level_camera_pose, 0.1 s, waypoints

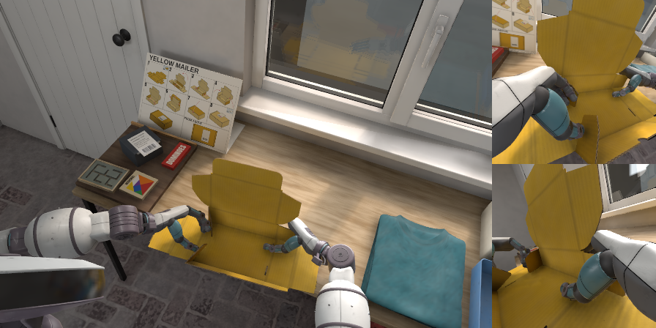R 107 1112 672, -83 55 10, -10 -33 94, 46, tips 30 26 152, 30 94 155, 6 91 155. L -118 1080 648, 65 72 -26, -38 1 -92, 55, tips 20 -20 154, 30 -96 154, 5 -96 155. Base. Camera 1895, 2 75 67, 100 -3 0
R527778418417555510490467594046t500500500i500500500m500500500 L471770412565572474462501408055t500500500i500500500m500500500 B500500500

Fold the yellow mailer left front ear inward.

R527780418417554511491467594051t491496500 L482773403559572464447501415055t502501500m500499500
